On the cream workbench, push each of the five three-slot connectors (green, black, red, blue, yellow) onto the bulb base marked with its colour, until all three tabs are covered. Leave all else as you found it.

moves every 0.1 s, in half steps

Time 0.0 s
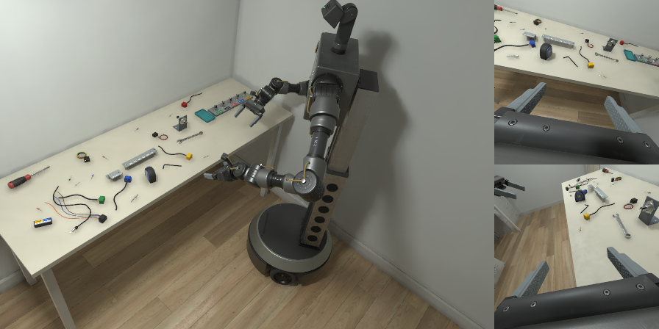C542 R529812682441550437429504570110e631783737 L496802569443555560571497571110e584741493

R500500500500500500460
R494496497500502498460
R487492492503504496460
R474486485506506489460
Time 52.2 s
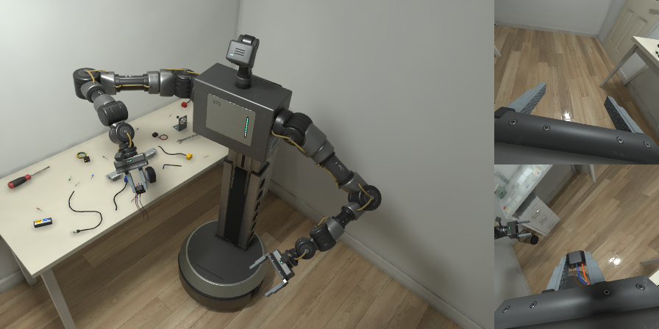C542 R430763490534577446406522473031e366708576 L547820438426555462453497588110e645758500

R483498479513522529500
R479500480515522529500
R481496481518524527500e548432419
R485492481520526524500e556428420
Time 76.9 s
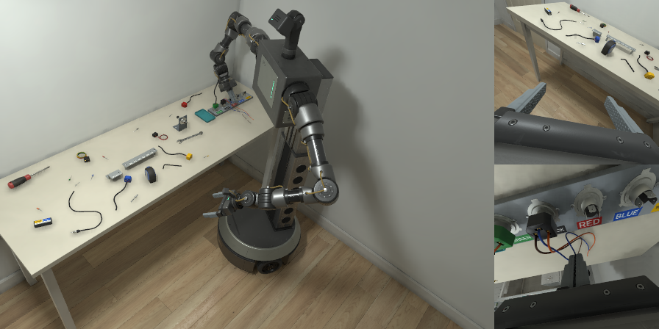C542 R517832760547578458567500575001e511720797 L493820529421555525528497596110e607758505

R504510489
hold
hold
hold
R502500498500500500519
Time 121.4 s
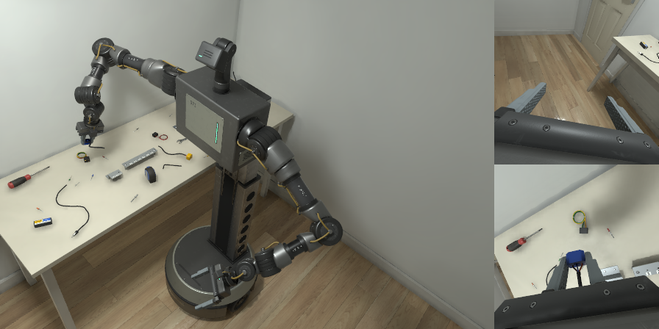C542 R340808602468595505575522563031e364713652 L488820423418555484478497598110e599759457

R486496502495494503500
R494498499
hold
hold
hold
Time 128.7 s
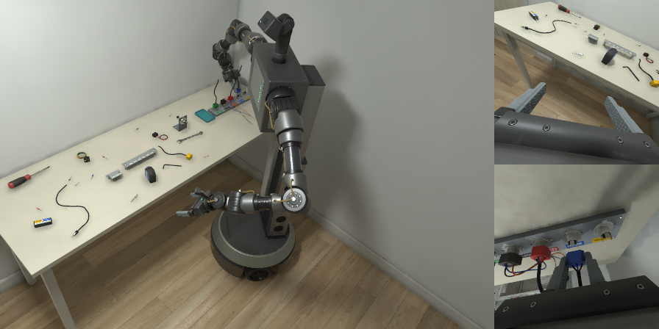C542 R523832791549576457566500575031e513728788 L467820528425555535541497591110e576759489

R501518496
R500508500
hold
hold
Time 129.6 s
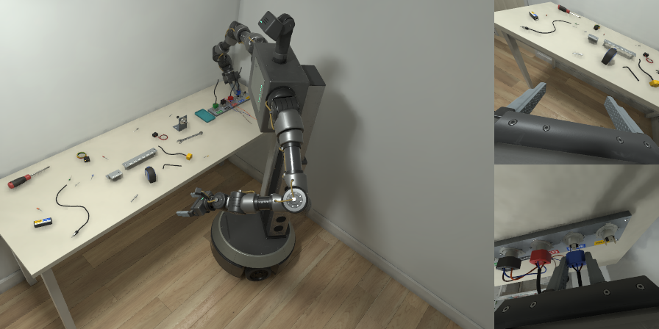C542 R523834790548576457567500574031e512730788 L467820528425555535541497591110e576759489

R500502498
hold
hold
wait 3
R500502500
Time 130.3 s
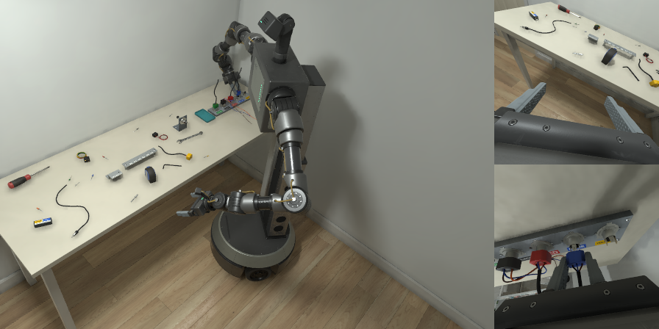C542 R523835790548576456567500574031e512730788 L467820528425555535541497591110e576759489

hold
R500502500
R500504500
R500504500
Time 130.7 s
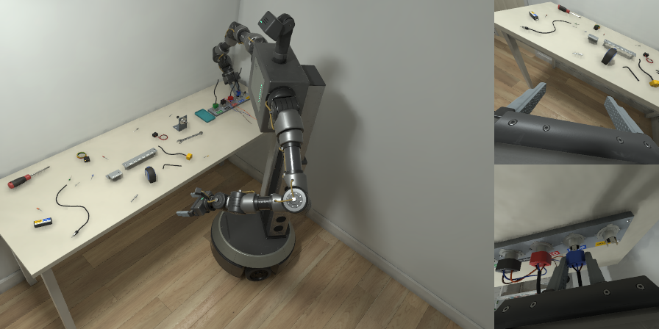C542 R523835790548576456567500574031e512731787 L467820528425555535541497591110e576759489

R500504500
R500506500
R500506500
R500506500
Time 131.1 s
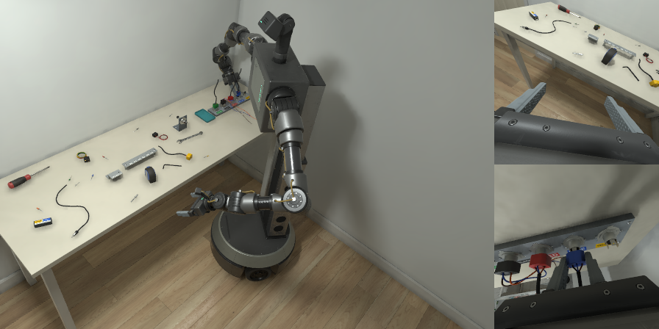C542 R523836790548576456567500574031e511732787 L467820528425555535541497591110e576759489

R500508498
R500508498
hold
hold
R500512500
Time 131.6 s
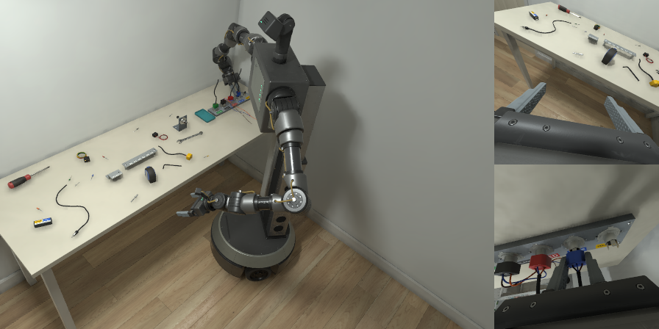C542 R523837790548576456567500574031e511732787 L467820528425555536541497591110e576759489

R498520500498498500500
R498522500
R498522500
R498514500
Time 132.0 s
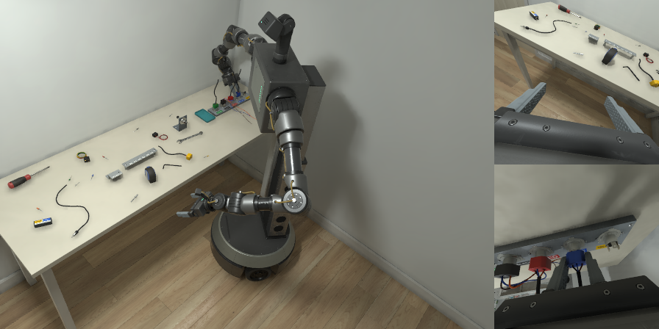C542 R523838790549575456567500574031e509735785 L467820527425555536541496591110e576759489

R498504500500500502510
R498502500500500502506
hold
hold
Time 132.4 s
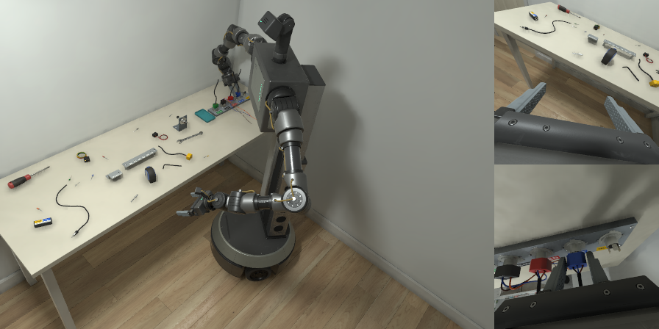C542 R523838790549575456567500575037e510734786 L467820528425555535541497591110e576759489

R502494498
R502484498
R502472498502500502500
R502470498
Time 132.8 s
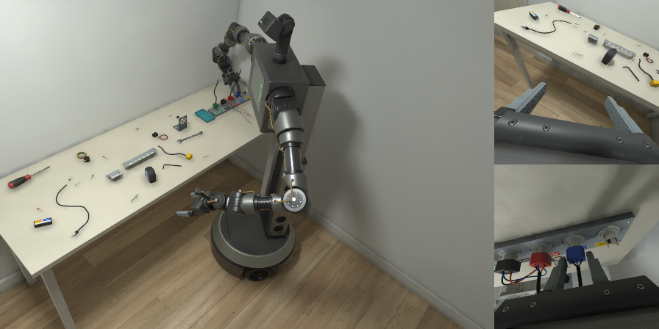C542 R523835789548576457567500575037e512730787 L467820528425555535541497591110e576759489

R502476498
R502486498
R500494498
hold
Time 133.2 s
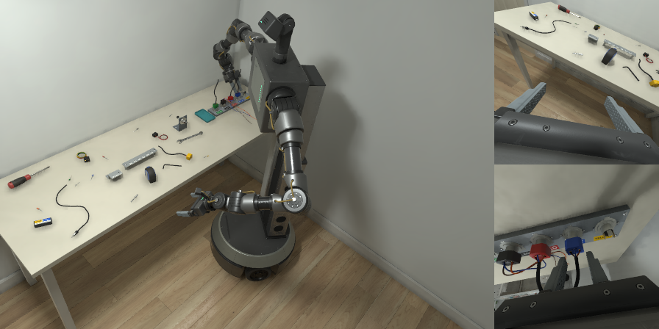C542 R524831789548576457567500575037e514727789 L467820528425555536541497591110e576759489

hold
R500500500502502500486
hold
R500500500500500500500
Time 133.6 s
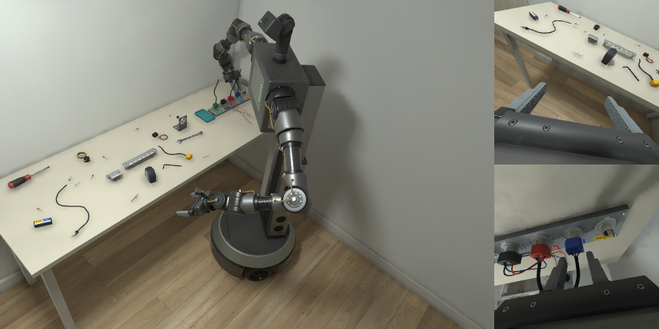C542 R524831789548577457567500574035e515726789 L467820528425555535541497591110e576759489

R500500500
R500502500
R500506500
R500512500
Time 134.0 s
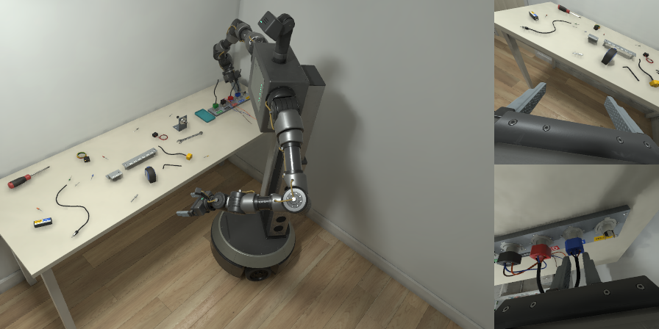C542 R523832789548576457567500574023e514727789 L467820528425555535541497591110e576759489

R500518500
R502520498
R500524498
R500532500
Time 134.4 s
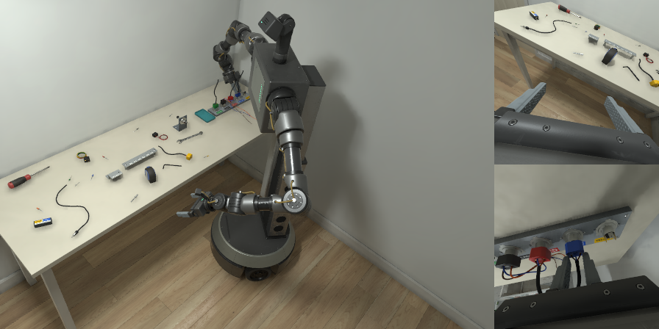C542 R524833789548576457567499574023e513729788 L467820527425555536540496591110e576759489

R500536500
R500540500
R500538500
R500538500
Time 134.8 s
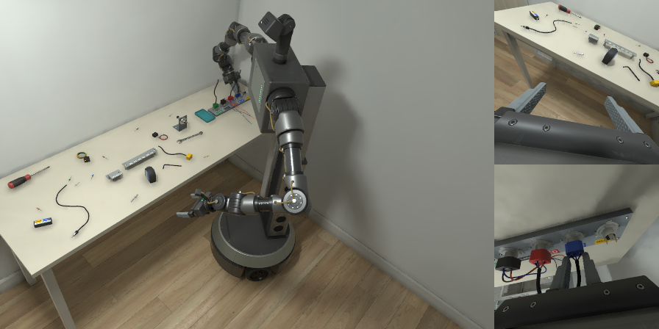C542 R523834789548576456568499574023e511731787 L467821527425555536540496591110e576759489

hold
R500536500
R500526498
R500516498
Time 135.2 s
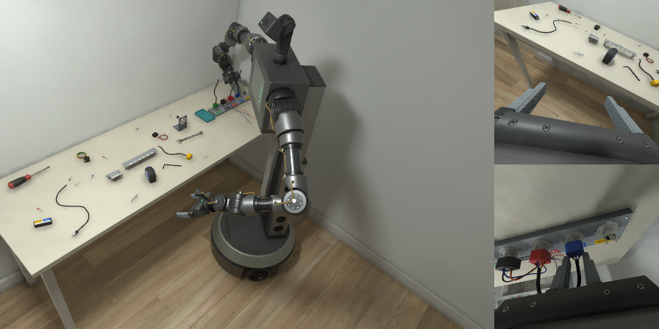C542 R523834789548576456568500574023e512731787 L467821527425555536541496591110e576759489

R502508498
R502502498
R502500498
hold
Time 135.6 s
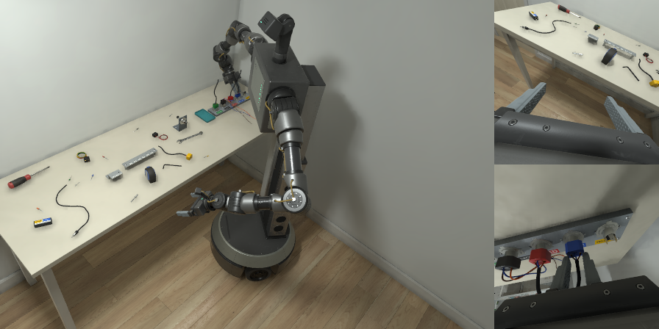C542 R524834789548576457567500574023e513729788 L467820528425555535541497591110e576759489

hold
R500502500
hold
hold
hold
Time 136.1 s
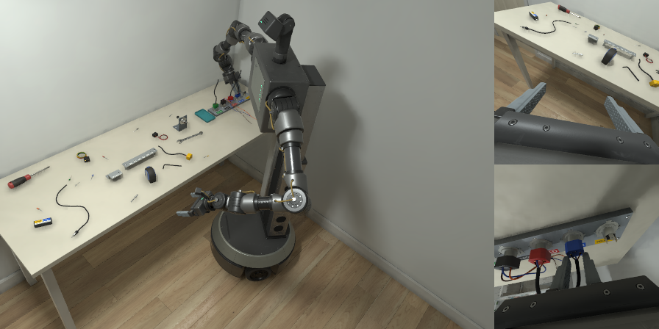C542 R524834789548576457567500574023e513729788 L467820528425555536541497591110e576759489

R500500502500500500515
hold
R500500500
hold
R500502500
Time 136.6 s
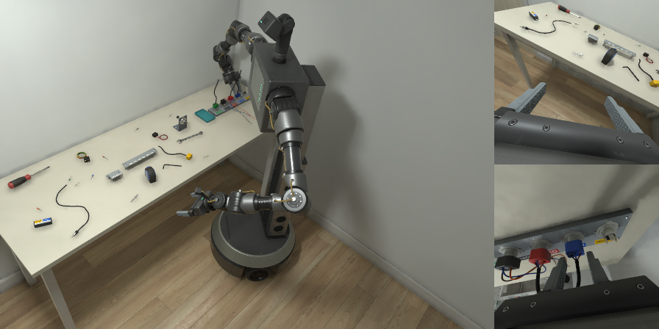C542 R524834789548576457567500574038e513729788 L467820528425555535541497591110e576759489

R498510502
R498520502500500502500
R498524502
R498520502
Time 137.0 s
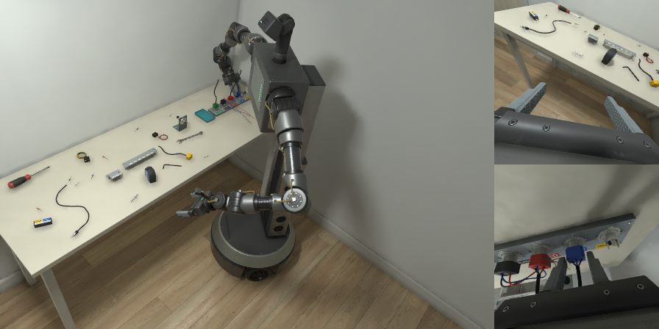C542 R523837789547577457567501574038e512732787 L467820528425555535541497591110e576759489

R500512502
hold
R500500500
R498500500502500500462
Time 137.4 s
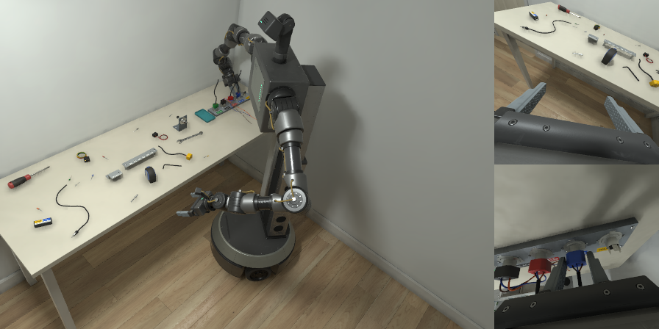C542 R523839790547577457567501574038e511733787 L467820528425555535541497591110e576759489

hold
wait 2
R500500500
R500498500
R500496500
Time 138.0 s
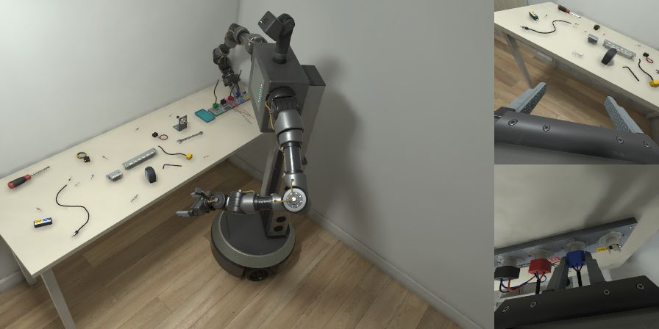C542 R523839790547577457567500574031e511733787 L467820528425555535541497591110e576759489

hold
hold
R498498500500500500523
R498500500
hold
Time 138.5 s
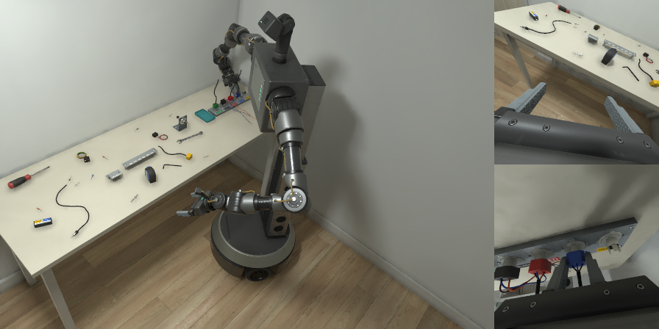C542 R523839790547577457567500574036e511733787 L467820528425555535541497591110e576759489

hold
R500502502
hold
hold
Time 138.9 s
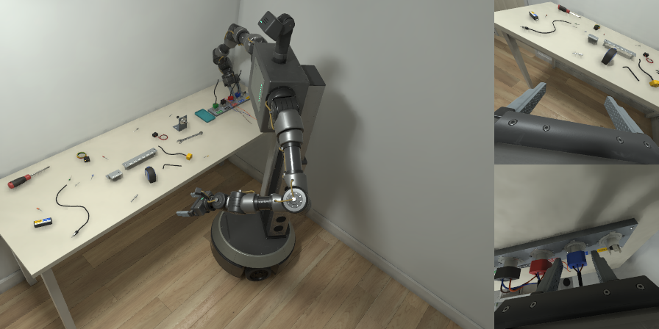C542 R523839790547577457567500574054e511733787 L467820528425555535541497591110e576759489

hold
R495490505
R488478510
R476466512502500502500
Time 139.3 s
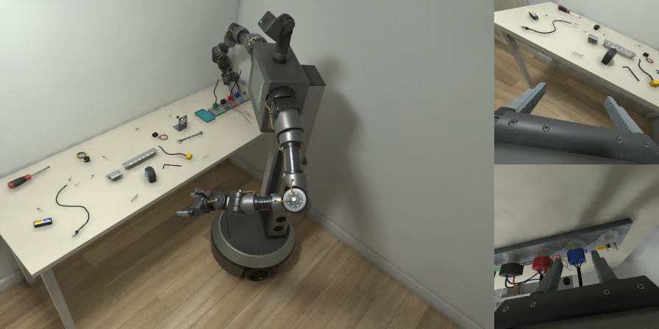C542 R521836791547577457567500574054e511732787 L467820528425555535541497591110e576759489

R464460508505502505500
R447464489512506510500
R433472464522512516500
R424472449525516518500
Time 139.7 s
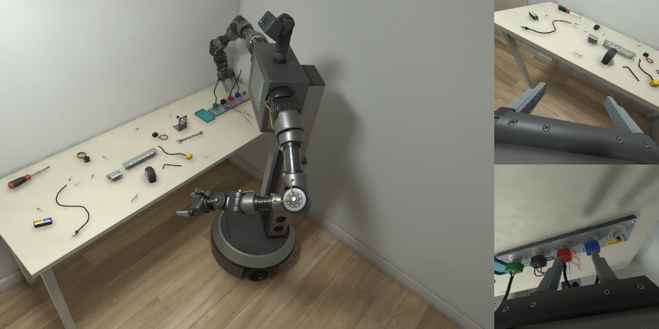C542 R509829788538586465571497570054e516723790 L467820528425555535541497591110e576759489

R417470441527520519500
R415472437528524515500
R414472433526526513500
R418472433522528512500
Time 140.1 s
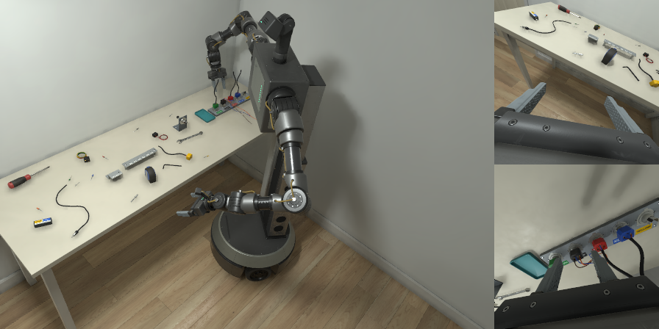C542 R491823774523595478583493556054e521716792 L467820528425555535541497591110e576759489

R420474432521530510500
R427476431519532507500
R429476427519534505500
R433476428518534503500
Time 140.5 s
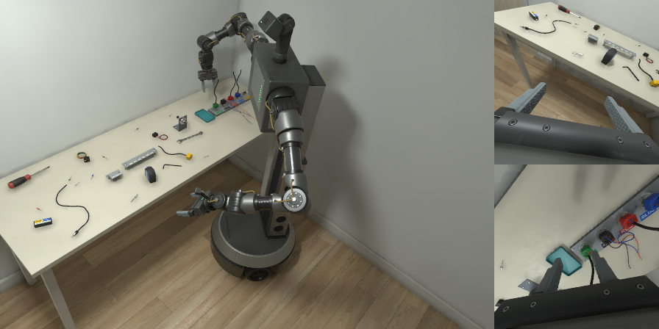C542 R477818761515598487593491536054e514718790 L467820528425555535541497591110e576759489

R437480428514534502500e433514476
R441482427512536500500
R443482428512538498500
R450484427511538498500
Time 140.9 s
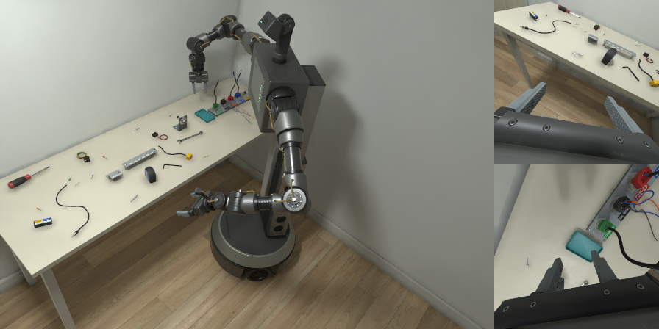C542 R462813744512599494599489506054e499722784 L467820528425555535541497591110e576759489

R453486427511538498500e421500454
R459490430509538495500e421490450
R461490431507538493500e424484447
R465492429507538493500e426482443
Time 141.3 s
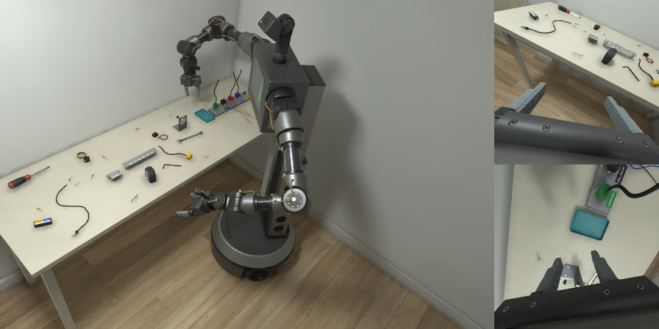C542 R453811729514599497596486477054e483720774 L467820528425555535541497591110e576759489

R467494430507538493500e431474440
R471496432508538491500e436476436
R475496433506538491500e440478437
R479498434506536491500e444482438
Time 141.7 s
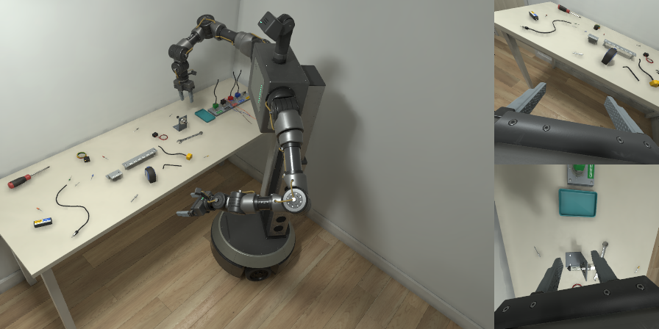C542 R447810714519598497585482451054e469716760 L467820528425555535541497591110e576759489

R482498438506534491500e455490442
R491500460503522492500
R496502485
hold
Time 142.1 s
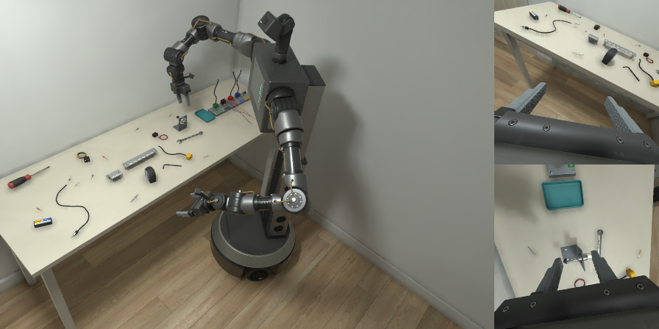C542 R445810707523597497577479440054e462715752 L467820528425555536541496591110e576759489

hold
hold
hold
R495500471503514496500
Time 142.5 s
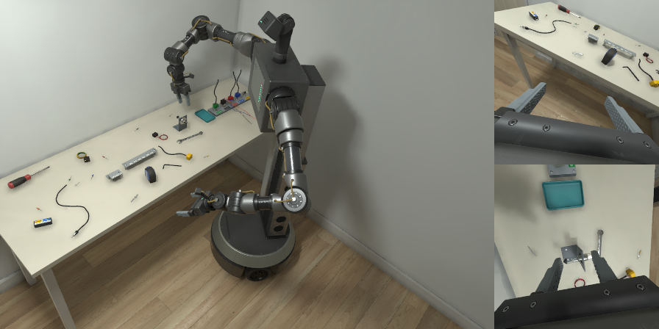C542 R445810707523597496577479439054e463715752 L467820528425555535541497591110e576759489

R489502445504530490500e470500452
R489506433506536487500e462500437
R491508434507536485500e466508437
R495508434507534485500e472516440
